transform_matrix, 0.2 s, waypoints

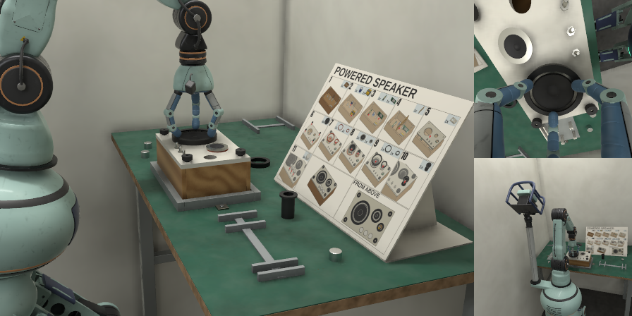R 321 -10 119, 0 0 -100, -64 77 0, 69, tips 0 -44 146, 36 21 145, -36 21 146. Base. Camera -30 -1246 481, 33 89 -32, 94 -34 0
matrix: -0.766 -0.642 0.004 0.321 -0.642 0.766 0.001 -0.010 -0.004 -0.002 -1.000 0.119; gripper: 0.069; thumb: 0.000 -0.044 0.146; index: 0.036 0.021 0.145; middle: -0.036 0.021 0.146
base: 0.000 0.000 0.000

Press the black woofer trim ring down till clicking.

matrix: -0.766 -0.643 0.000 0.321 -0.643 0.766 0.001 -0.010 -0.001 0.001 -1.000 0.107; gripper: 0.085; thumb: 0.000 -0.049 0.147; index: 0.045 0.026 0.147; middle: -0.044 0.025 0.147
